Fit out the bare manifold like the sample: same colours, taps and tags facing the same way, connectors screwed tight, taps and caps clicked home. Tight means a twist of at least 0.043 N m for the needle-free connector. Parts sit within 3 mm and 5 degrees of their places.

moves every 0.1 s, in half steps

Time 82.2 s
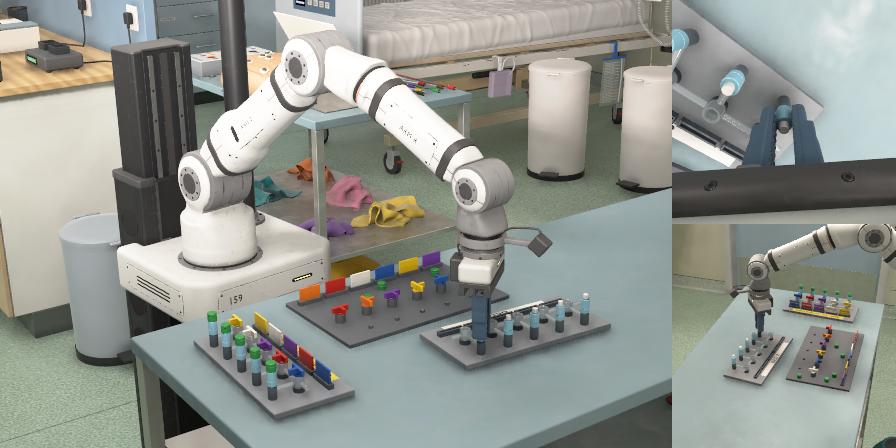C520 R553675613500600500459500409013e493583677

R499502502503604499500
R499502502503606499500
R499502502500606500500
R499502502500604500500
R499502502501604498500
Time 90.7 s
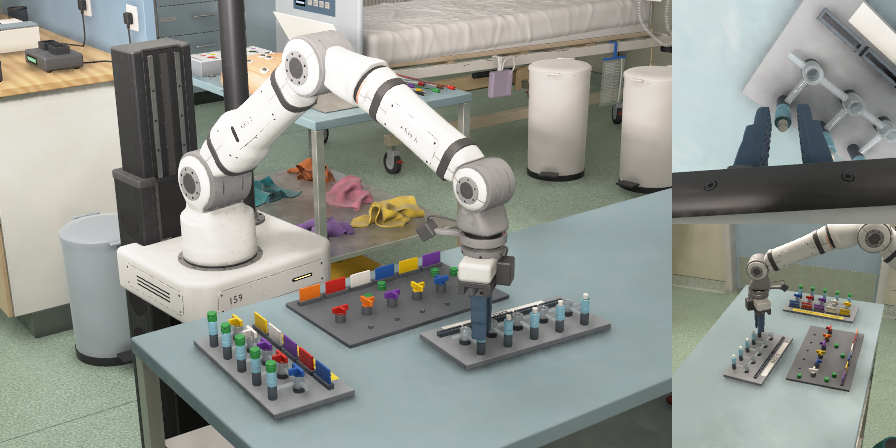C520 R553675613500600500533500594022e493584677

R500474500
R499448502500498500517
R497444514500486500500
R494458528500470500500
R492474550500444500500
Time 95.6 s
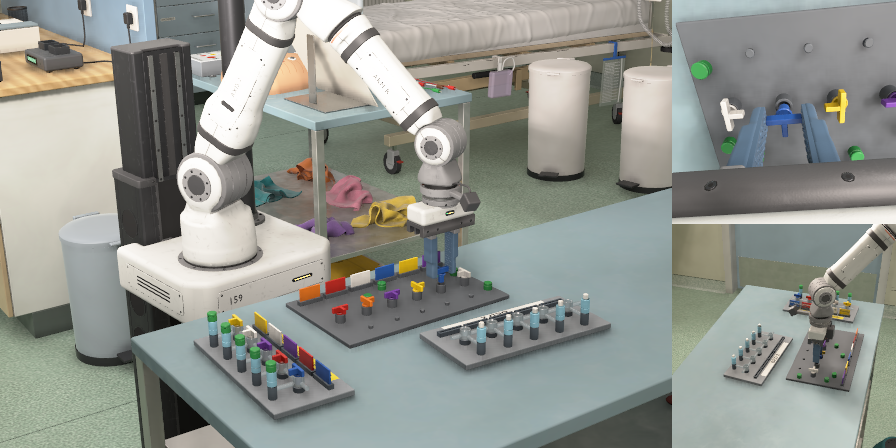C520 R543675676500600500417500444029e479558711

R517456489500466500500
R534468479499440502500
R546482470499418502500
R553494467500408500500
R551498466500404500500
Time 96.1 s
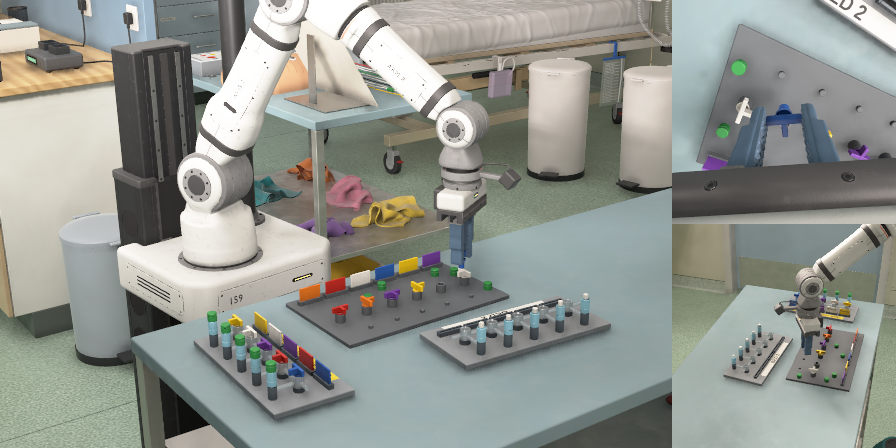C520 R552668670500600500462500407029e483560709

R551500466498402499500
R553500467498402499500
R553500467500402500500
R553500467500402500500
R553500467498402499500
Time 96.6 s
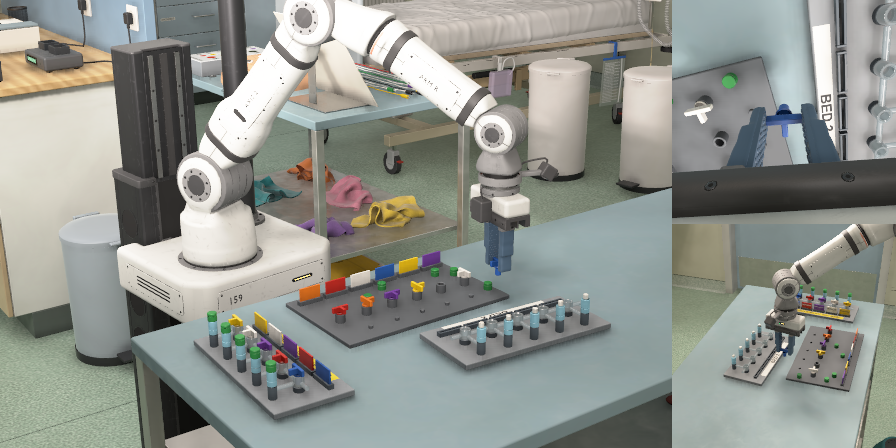C520 R567668661500600501550501413029e494569702

R553498467498402499500
R553500469500402500500
R553500467500402500500
R553500467498402499500
R551500466498404499500
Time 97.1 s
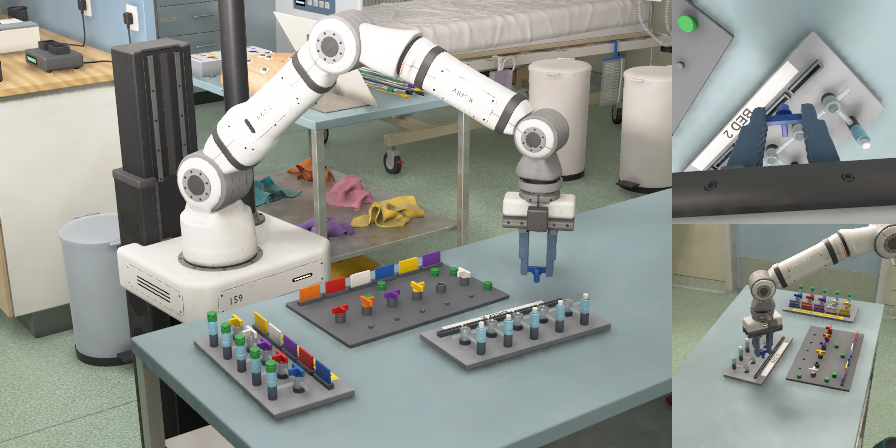C520 R581668653500600500599500486029e504580696

R548506469498410499500
R545512472500418500500
R531516480500442500500
R517518489500466500500
R506510496
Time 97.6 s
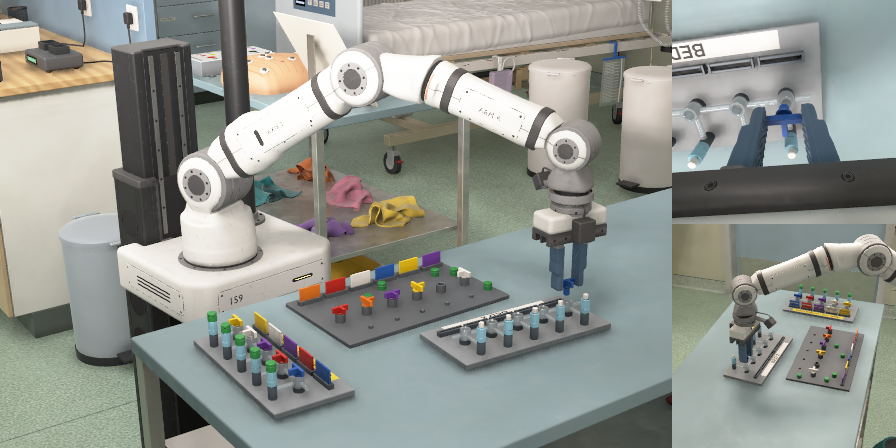C520 R591671647500600500588500547029e512592692

R502502501498496499500
R500500500
hold
hold
R500506500
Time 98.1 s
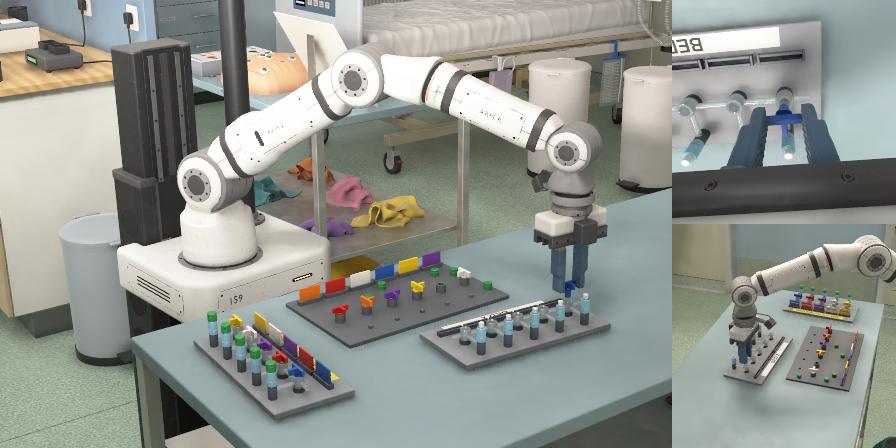C520 R591671646500600500588500548029e512592692

R499512502
R499514502
R500510500
R500506500
hold
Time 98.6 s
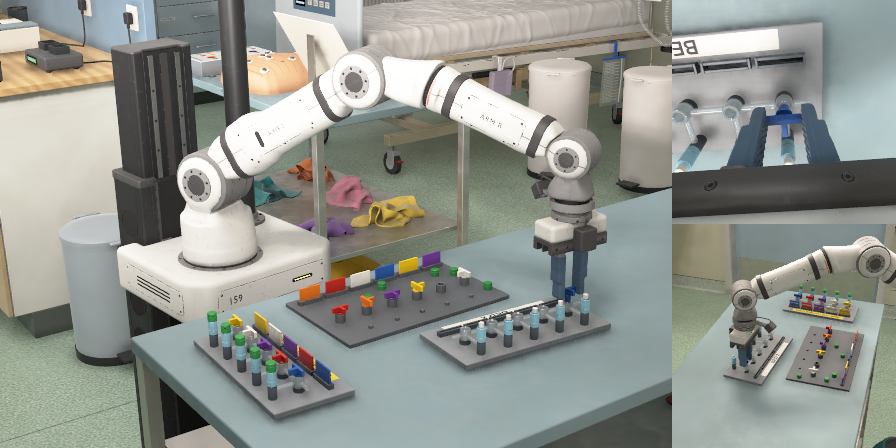C520 R591674647500600500588500548029e513593692

hold
hold
R500504500
R500512500
R500516500
R500516500
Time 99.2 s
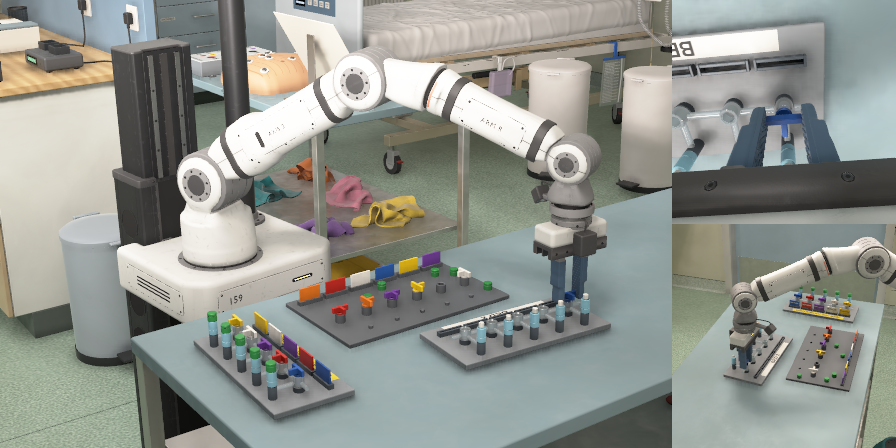C520 R591676647500600500588500548029e513593691

R500512500
R500516500
hold
hold
R500506500502500501500
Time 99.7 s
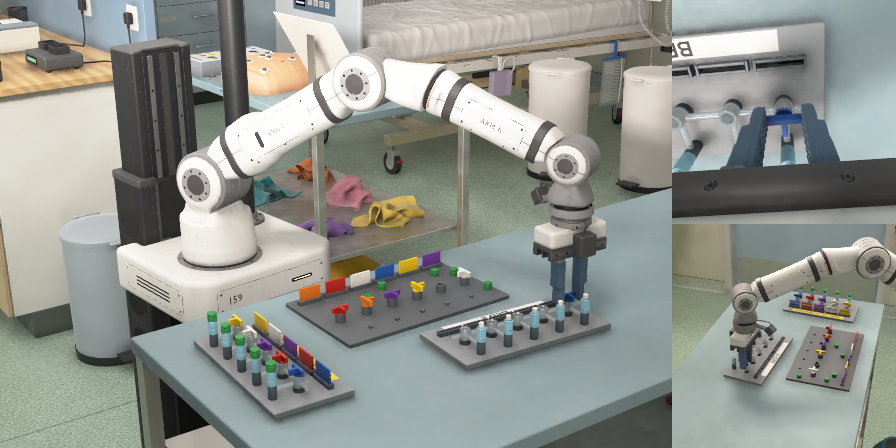C520 R591677647500600499588500548029e513593691

R500500500502500501510
R500498500
hold
hold
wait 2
R499496502
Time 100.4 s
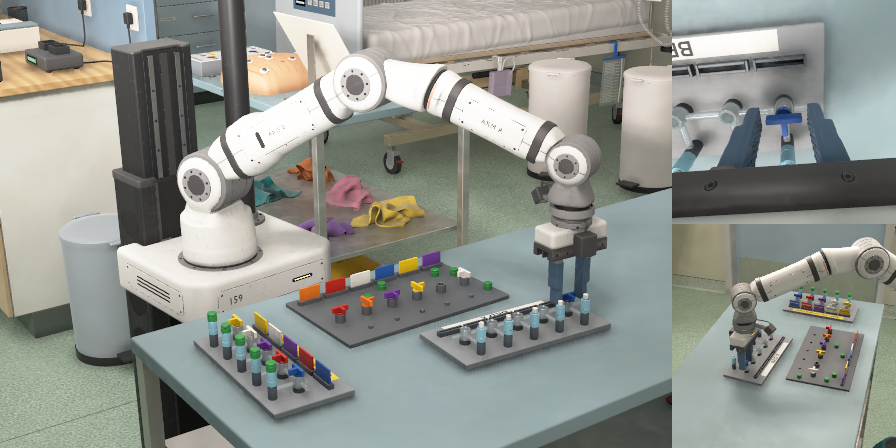C520 R591676646500600500588500548039e513594691

R499482502
R496468500500502500500
R483460500500516500500
R466464500500532500500
R439474503500558500500
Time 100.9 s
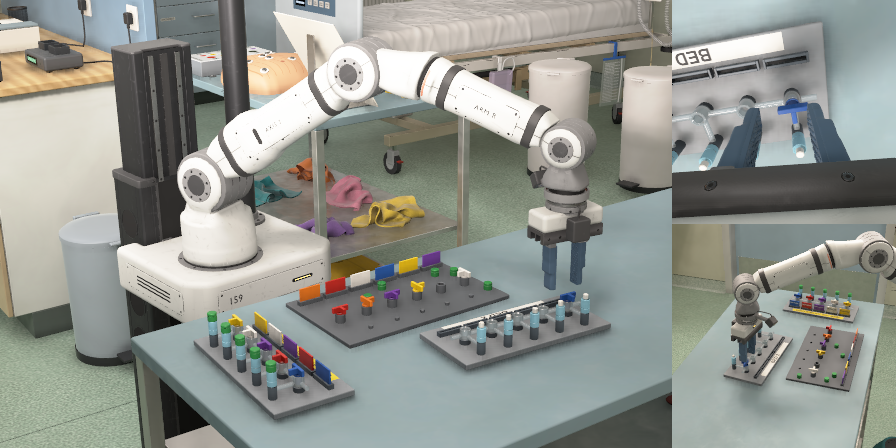C520 R588669646500600500593500538039e509588692

R414486502500580500500
R401492503500594500500
R394496503500598500500
R394500503500600500500
R394500503500600500500
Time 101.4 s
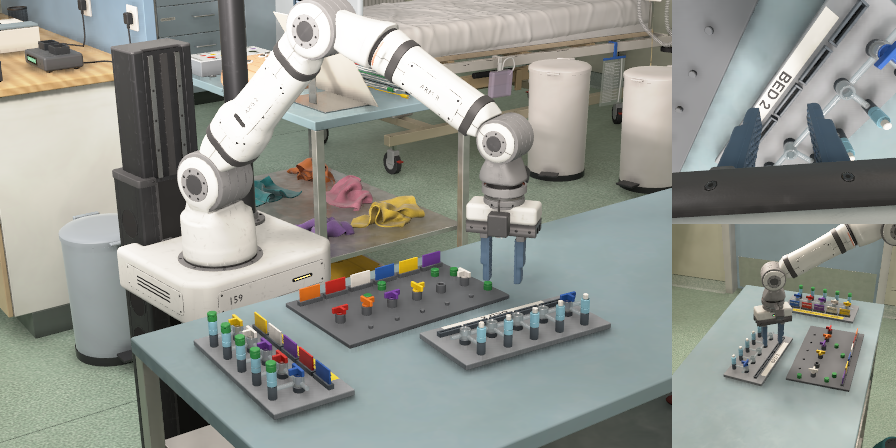C520 R562667647500600500590500456039e492571696

R396500503502600501500
R396500503502600501500
R397500501500600500500
R394498503500600500500
R394498503500602500500
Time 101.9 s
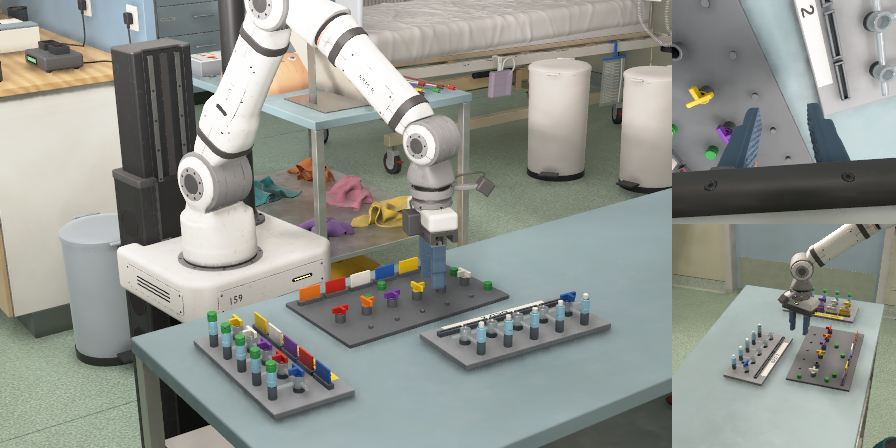C520 R534667647500600500518500402039e475560701

R396500503500602500500
R397500501502600501500
R399502502502598501500
R405512502500590500500
R420524502500576500500
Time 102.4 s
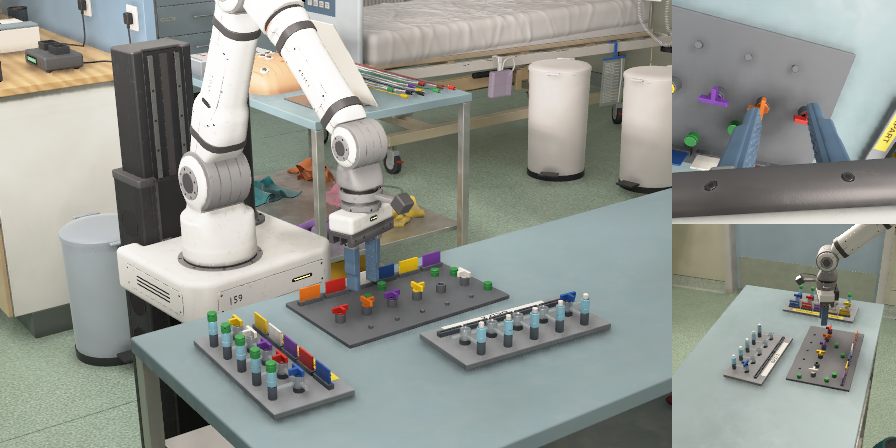C520 R507668647501600500433500426039e461553706

R448532502502550501500
R476532502501526503500
R491520501
hold
R500500500
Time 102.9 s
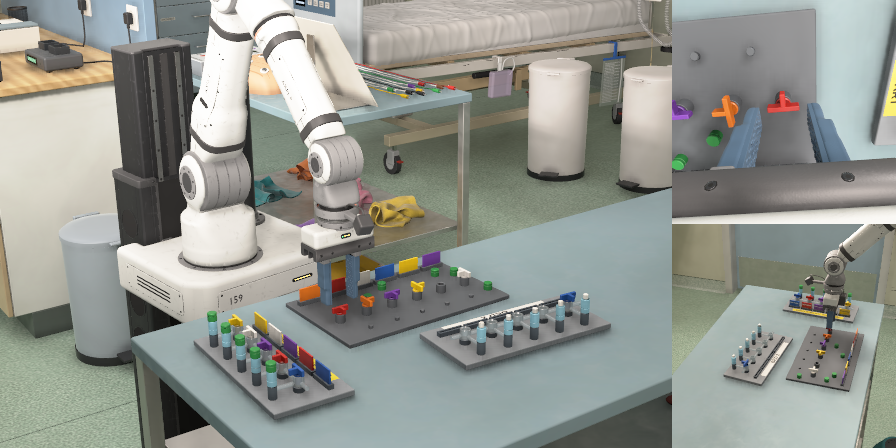C520 R499674647500600500417500445039e460554704

hold
hold
hold
R500510500
R502520501
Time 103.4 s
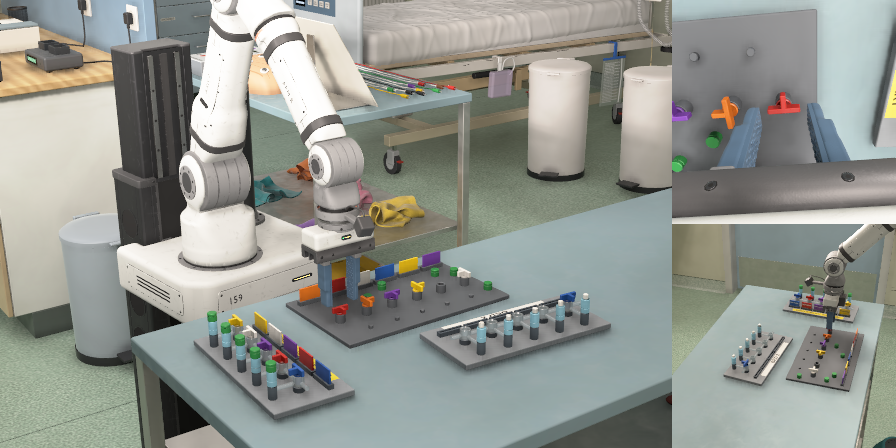C520 R499676647500600500417500444039e460554704

R502524501
R500522500
R500516500
R500508500
R500502500
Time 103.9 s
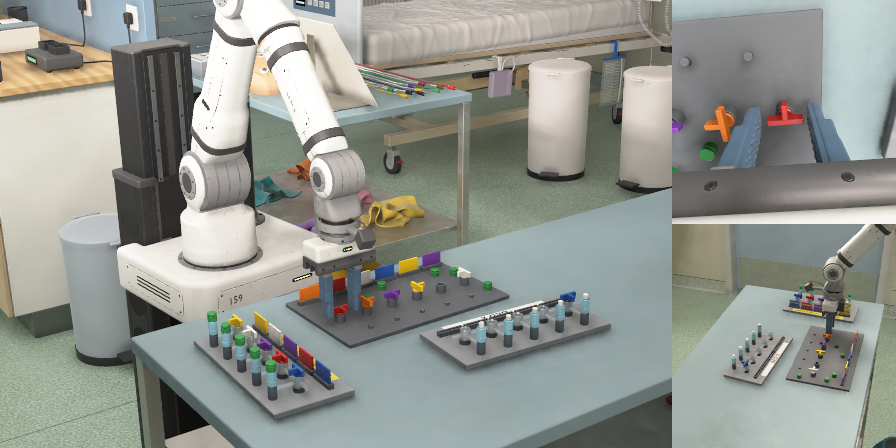C520 R500680647499600500417500444039e462555701

hold
R500500500498500499461
hold
R500498500
hold
hold
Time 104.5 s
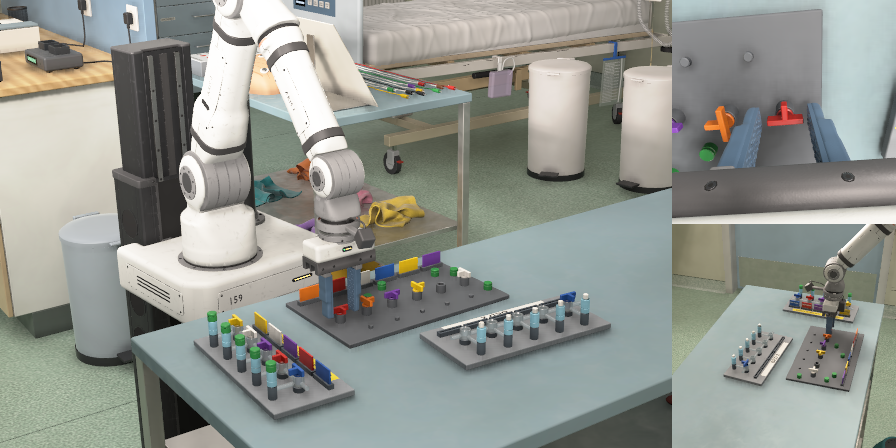C520 R500680647500600500417500444039e462555701

hold
hold
hold
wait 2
R500494500
R500484500
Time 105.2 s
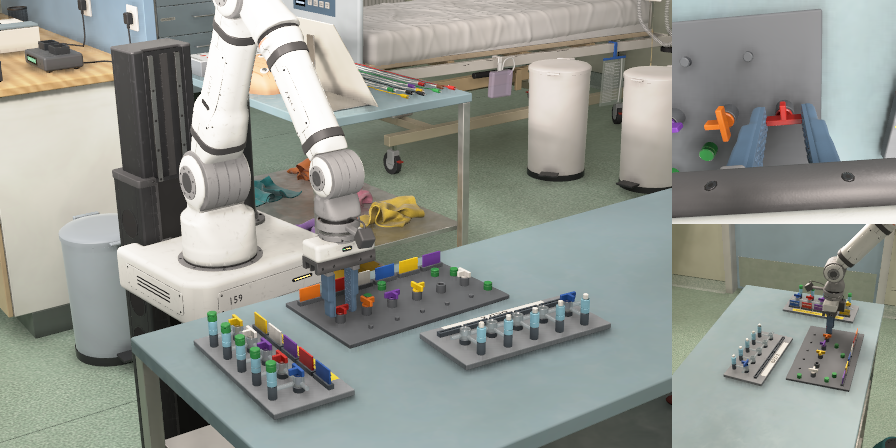C520 R500680647500600500417500444029e462555701

R500472500
R504464500
R525456497
R551454496502502501500
R589466491502504501500
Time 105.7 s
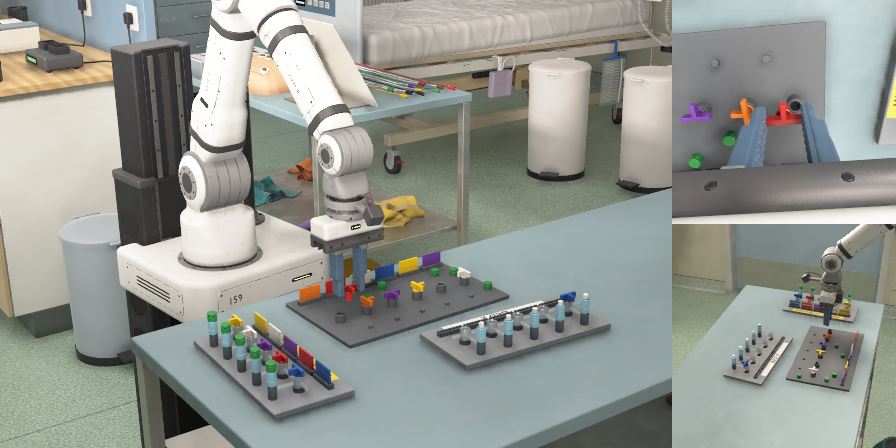C520 R505670646500600500417500445029e461554705

R618484487501504498500
R632496486501504498500
R633498487
R633500488499504497500
R633500487
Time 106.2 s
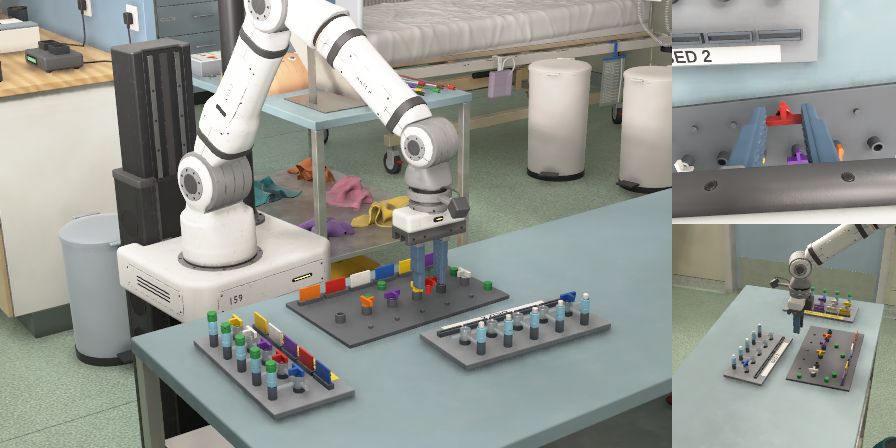C520 R539667644500600500415500448029e479562698

R633500487500504500500
R633502487500504500500
R631506488501504498500
R618510487
R585516490499502497500
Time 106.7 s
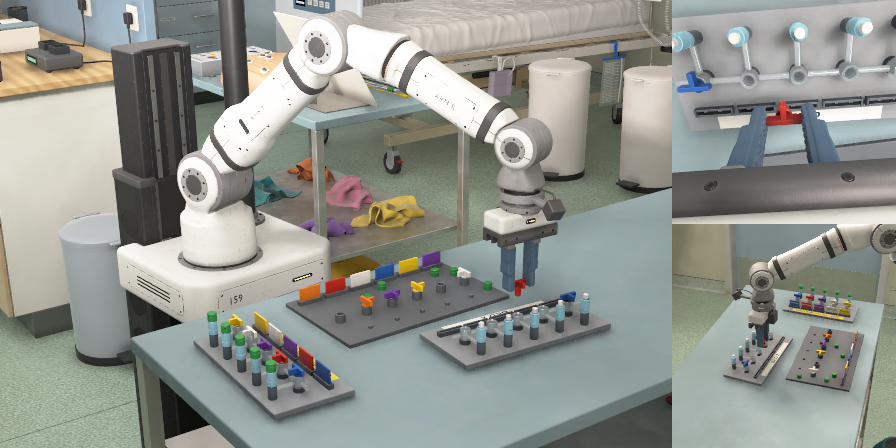C520 R573668641499600501413500450029e501580691

R552520494
R522512498
hold
hold
hold
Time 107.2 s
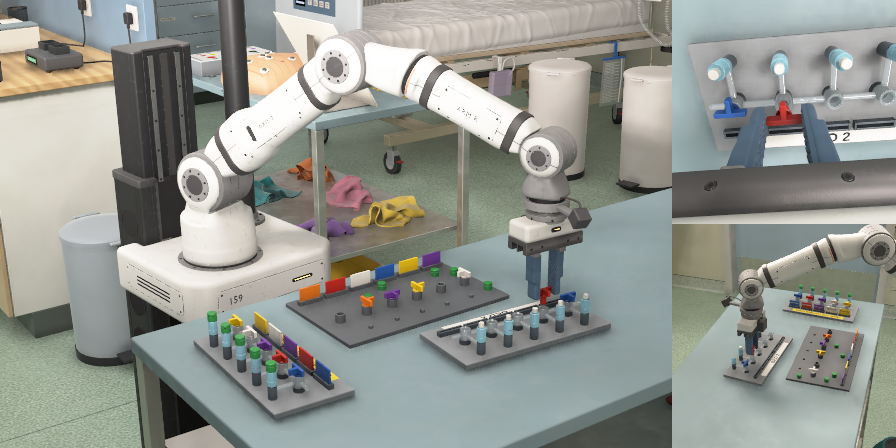C520 R580671640500600500413500451029e506586690

hold
R500506500500502500500
R499512502
R499514502
R500510500
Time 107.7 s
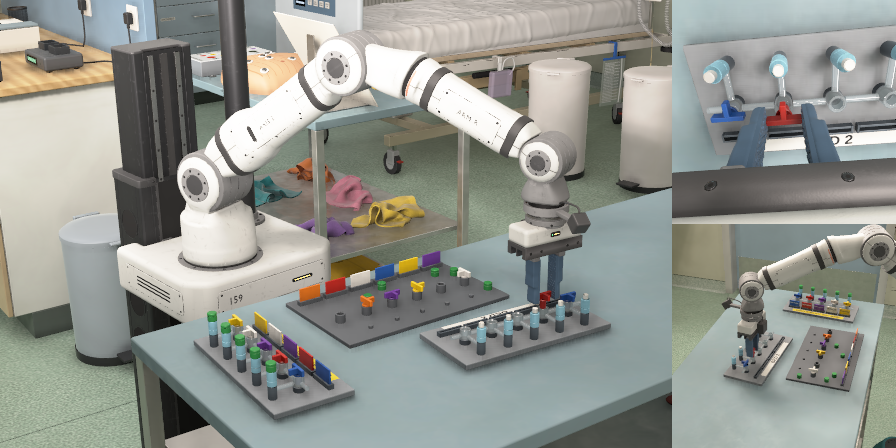C520 R580673640500600500412500452029e506586689

hold
hold
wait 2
R497506501
R497514501
R500516500
